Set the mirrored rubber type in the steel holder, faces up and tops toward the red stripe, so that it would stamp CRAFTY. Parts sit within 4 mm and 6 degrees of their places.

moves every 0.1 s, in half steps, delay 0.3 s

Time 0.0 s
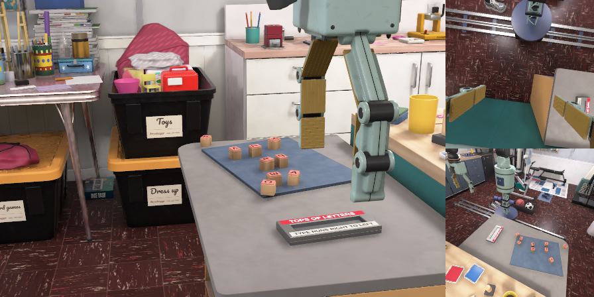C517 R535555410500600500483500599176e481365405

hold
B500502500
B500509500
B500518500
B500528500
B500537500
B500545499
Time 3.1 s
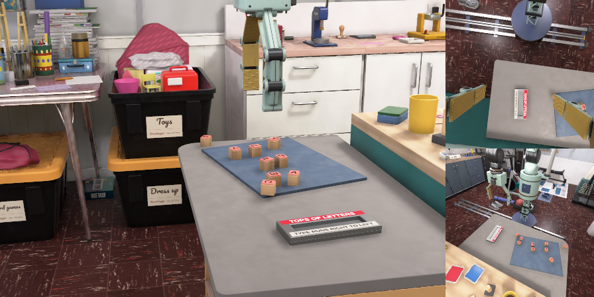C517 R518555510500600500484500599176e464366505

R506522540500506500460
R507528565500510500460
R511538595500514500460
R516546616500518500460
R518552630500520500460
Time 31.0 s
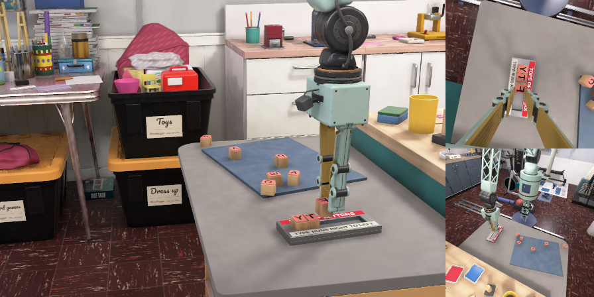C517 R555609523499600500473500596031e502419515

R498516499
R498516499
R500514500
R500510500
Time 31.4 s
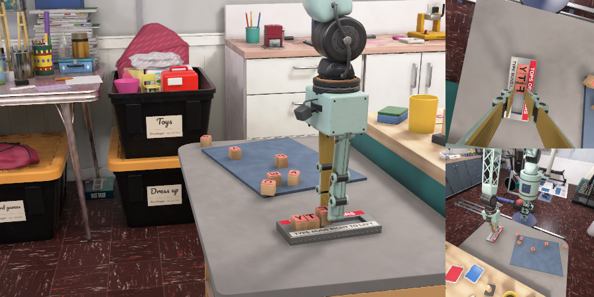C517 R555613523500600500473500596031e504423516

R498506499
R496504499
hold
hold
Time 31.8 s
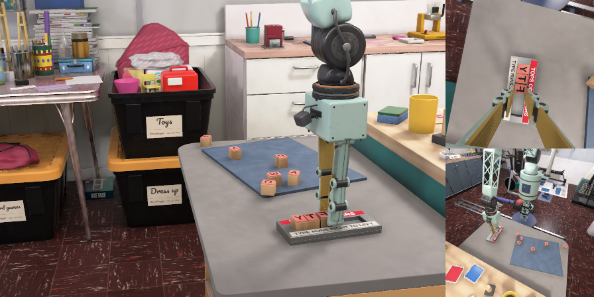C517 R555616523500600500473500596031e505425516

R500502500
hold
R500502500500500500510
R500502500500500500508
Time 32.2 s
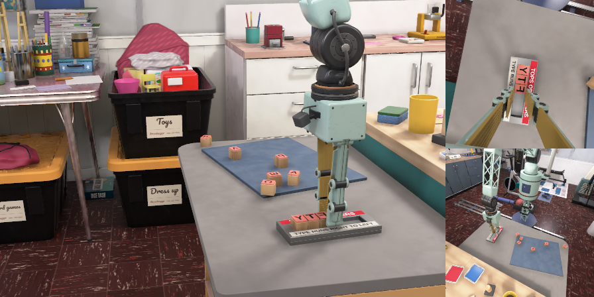C517 R554617522500600500473500596031e505425516

hold
hold
R500498500500500500509
R500488500
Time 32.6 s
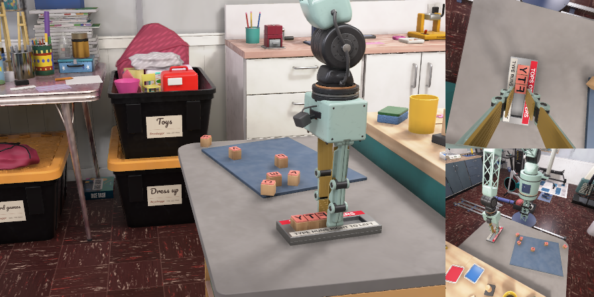C517 R554617522500600500472500596039e505425516

R500478500
R501462502500502500500
R500454508
R497448526500506500500
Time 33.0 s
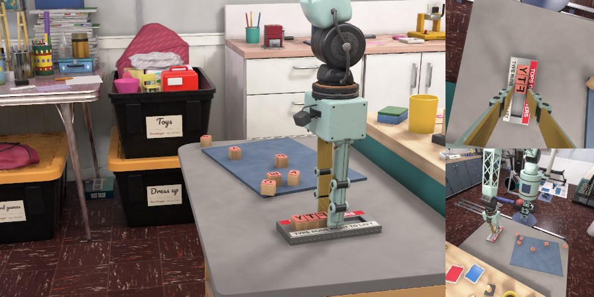C517 R554616522500600500472500596041e504425516

R491450548500512500500
R486464579500520500500
R483478605501526502500
R482492622501530502500
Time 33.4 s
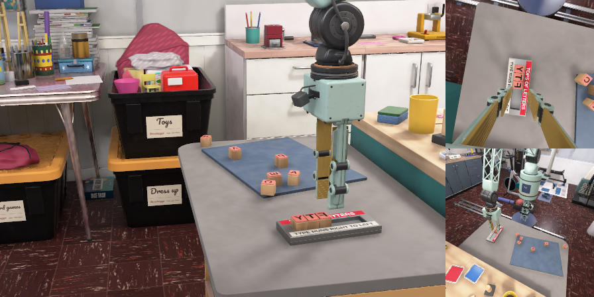C517 R554607525500600500475500597048e501417517

R481498627501532502500
R479504627500532500500
R479512627502532499500
R481518625502532499500
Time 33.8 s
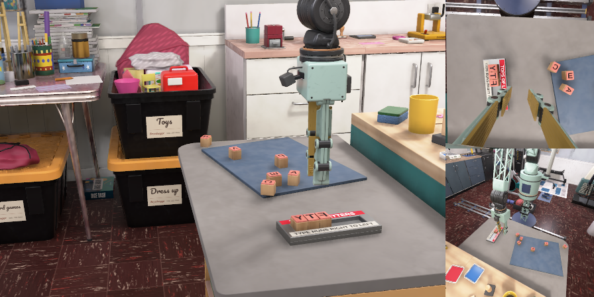C517 R551602545500600500492500600048e496413531

R482522614502530501500
R486524592502522501500
R490522565504516499500
R494516535504510499500
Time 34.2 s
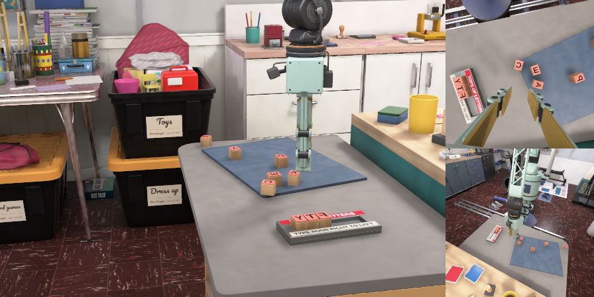C517 R546604574500600498518502598048e492416550

R498512515
R501508504
hold
hold
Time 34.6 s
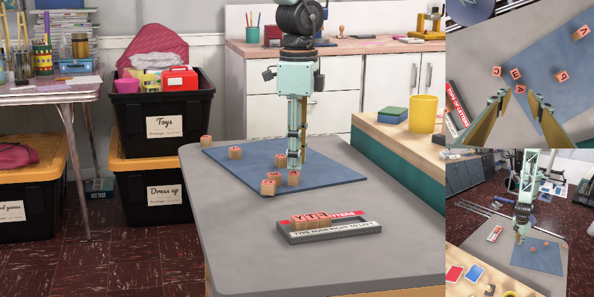C517 R544608586500600498529502596048e490422560

hold
hold
hold
R499506498
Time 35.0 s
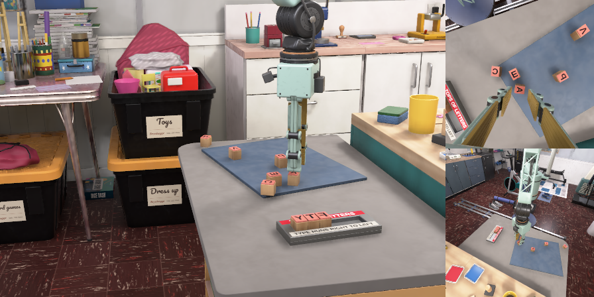C517 R544609586500600499529501596048e490423560

R499514498
R500524500
R500528500
R500526500
R500520500502500499478
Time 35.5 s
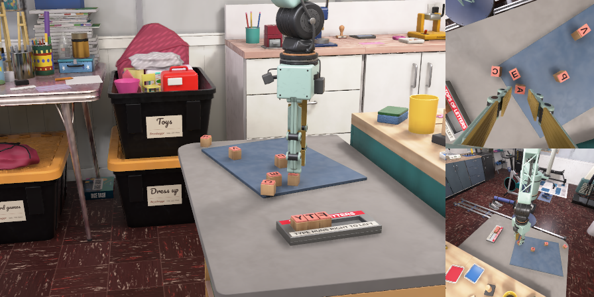C517 R544610586500600500529500596048e491423560

R500512500
hold
R500502500
hold
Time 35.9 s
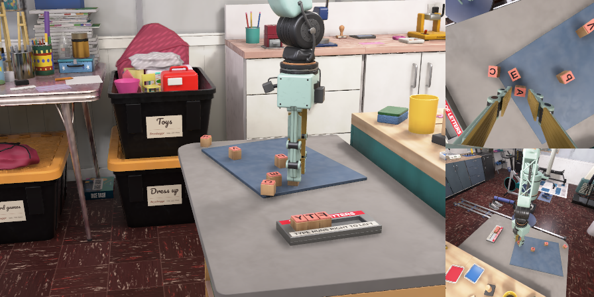C517 R544615586499600500529501596048e492428561

hold
hold
hold
R500490500
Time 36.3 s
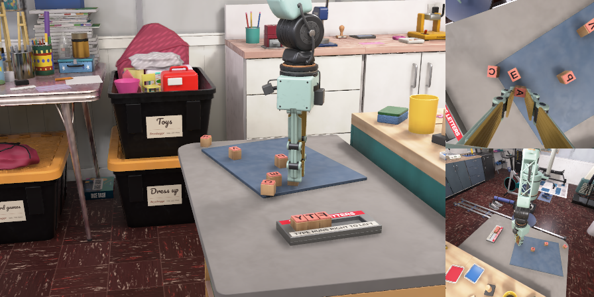C517 R544616586500600500529500596031e492428561

R501478496
R503462482500496500500
R510454464498490501500
R516450433499482502500
R522454406501476502500
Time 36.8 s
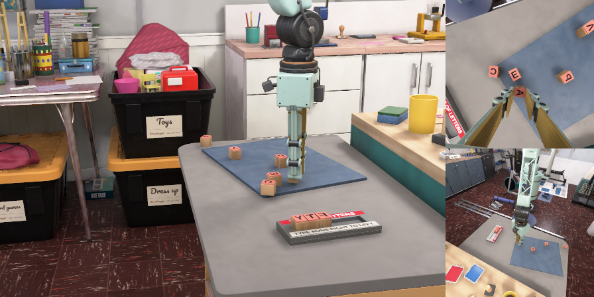C517 R544613585500600500528500596031e492426560

R527466381501470502500
R530482370498468501500
R532496368498466501500
R530504368498466501500
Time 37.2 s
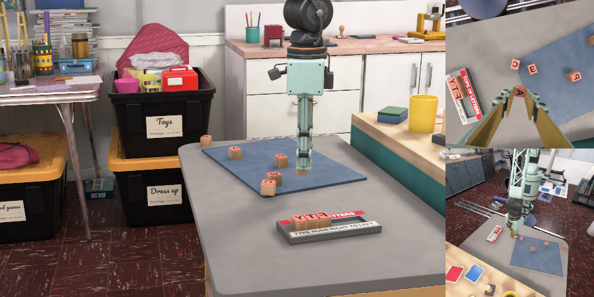C517 R548603570500600501514499599031e492418550

R529512373498468499500
R527516381496470499500
R522518406496476499500
R516518433496482499500
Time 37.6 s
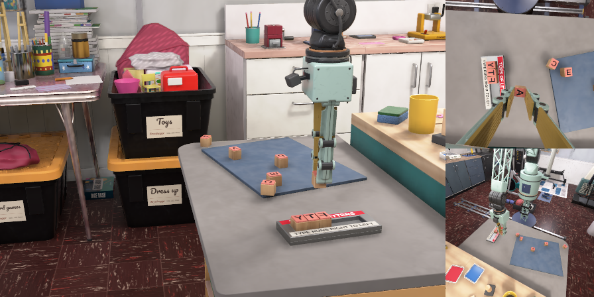C517 R554603543499600502490498599031e497415530

R510516462497490497500
R504512484497496497500
R501506498498498499500
R501502502
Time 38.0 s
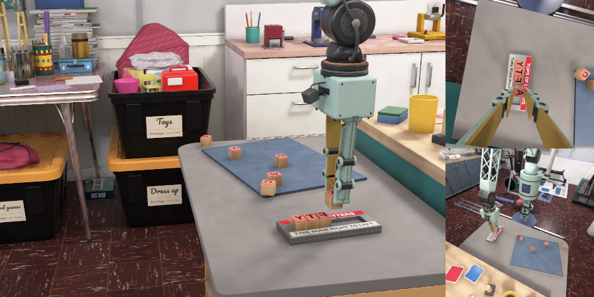C517 R558606525499600501474499596031e502418516

hold
hold
R500506500
R500512500
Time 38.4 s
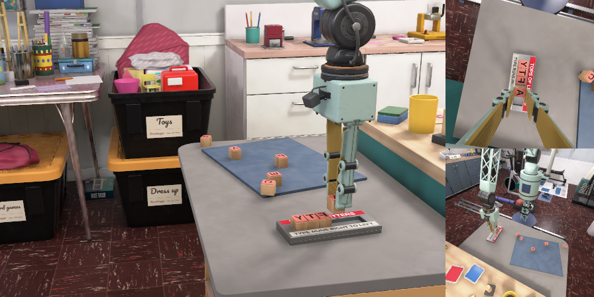C517 R559607524500600500472500596031e502419516

R500520500
R500524500
R498524501
R498520501
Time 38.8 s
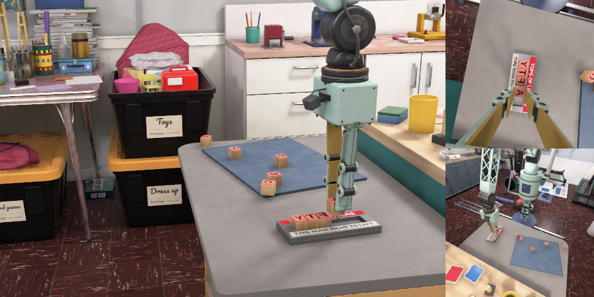C517 R559609524500600500472500596031e503420516

R498516501
R500516500
R500514500
R500510500
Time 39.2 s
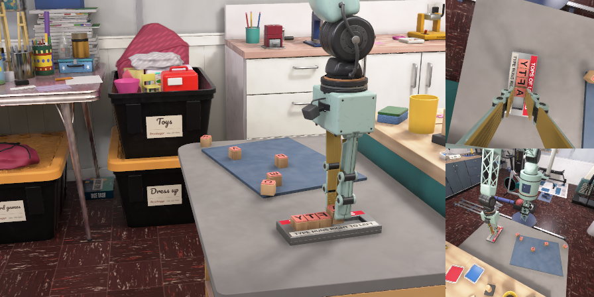C517 R559614524500600500473500596031e504424516

R498506499
hold
hold
hold
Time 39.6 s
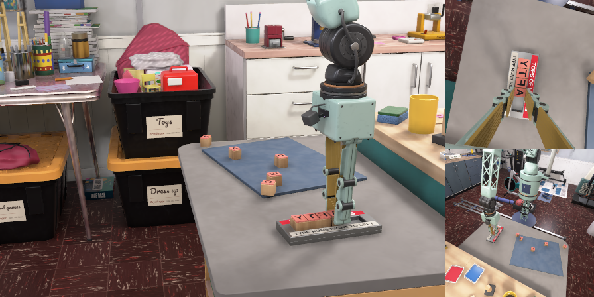C517 R558616524500600500473500596031e505427516

R500502500500500500510
R500502500500500500508
hold
hold
hold
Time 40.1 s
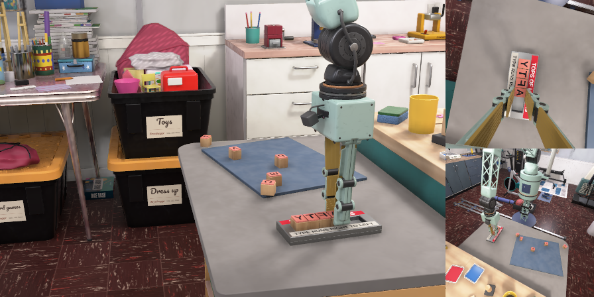C517 R558616524500600500473500596031e505427516

hold
R500494500500500500509
R500484500
R498470501
R497458503500498500500
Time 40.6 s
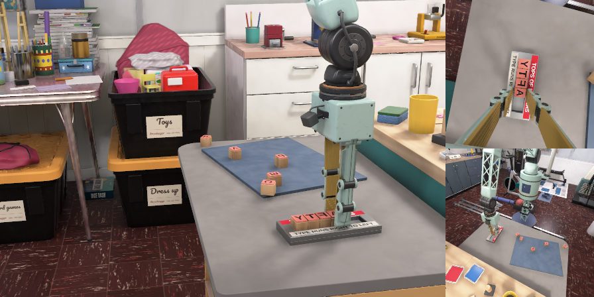C517 R558617524500600500473500596039e505427516

R492450517500492500500
R484448538500484500500
R469458565499472502500
R456472592499458502500
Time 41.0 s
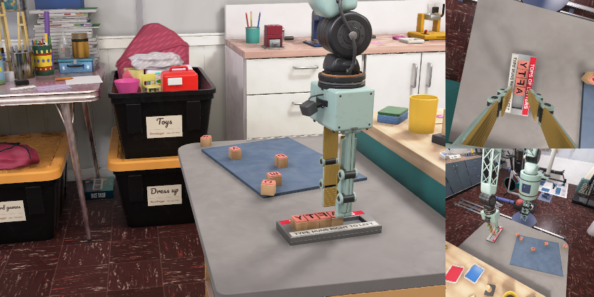C517 R558610524500600500472500596048e503422516

R448486612499448502500
R440496622500444500500
R439500626501442502500
R438500627501442502500
